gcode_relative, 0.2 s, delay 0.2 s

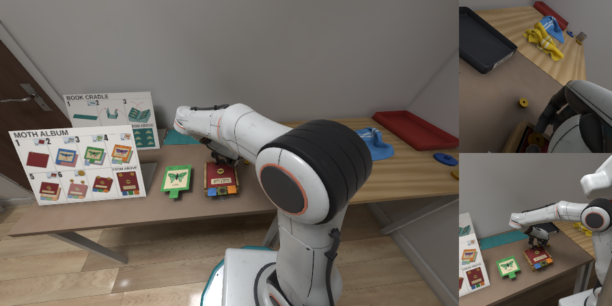R 494 194 56, 0 0 -100, 17 -99 0, 7, tips 25 46 154, 25 87 155, 9 61 92, -14 58 82, -30 58 74. Base. Camera 22 163 594, 71 4 -70, 6 -100 0

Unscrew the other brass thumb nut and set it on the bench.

G91 G1 X0.1 Y-0.7 Z-0.3 A-0.1 B0.0 C-2.3 S7.7
M100 (thumb) 0.0 -6.1 2.0
M100 (index) -0.5 5.5 2.0
M100 (middle) 0.0 0.1 1.1
M100 (ring) 0.7 0.3 1.2
M100 (little) -0.5 -1.1 2.5
